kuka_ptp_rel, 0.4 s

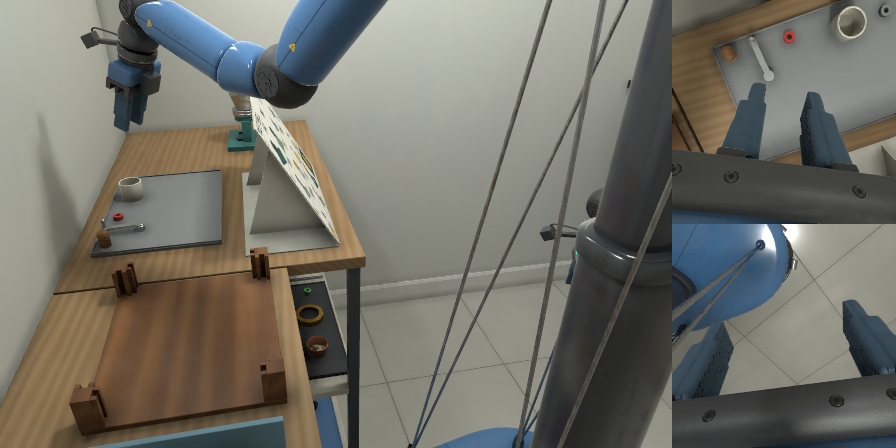R joints 0 -35 86 0 -45 129, 144 -215 739, 10 0 -100, 76 -64 8, 94. L joints 35 34 77 -5 -91 -166, 579 588 1102, 23 28 -93, 76 -65 0, 32. Torso joints 845. Base. Camera -498 575 1420, 81 -32 -49, -37 -93 -2

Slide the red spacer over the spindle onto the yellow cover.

R: PTP_REL {A1 2.63, A2 0.30, A3 -0.25, A4 0.54, A5 -0.19, A6 -2.99}
L: PTP_REL {A1 -0.39, A2 0.08, A3 -0.11, A4 -0.31, A5 -0.02, A6 0.30}
SET_base({forward -19.3, left 43.0, turn_left -0.60})
